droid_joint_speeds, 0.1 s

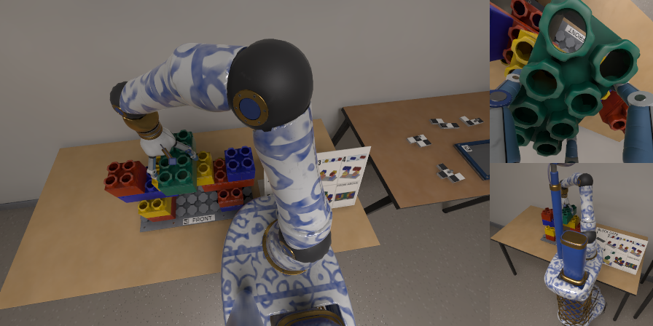R joints -31 21 23 102 -9 59 -34, 352 338 330, 1 1 -100, -2 100 1, 122, tips 0 -80 146, 52 34 147, -55 33 148. Torso joints 572. Base. Head -8 60. Camera 6 142 859, 50 -7 -87, -14 -99 0

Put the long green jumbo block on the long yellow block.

[0.01, 0.02, 0.01, 0.01, 0.00, -0.02, -0.05, 0.24, -0.010, -0.095, -0.020, 0.048, 0.086, 0.000, -0.016, 0.055, -0.001, 0.000, 0.000, 0.000, 0.00, 0.00, 0.00]
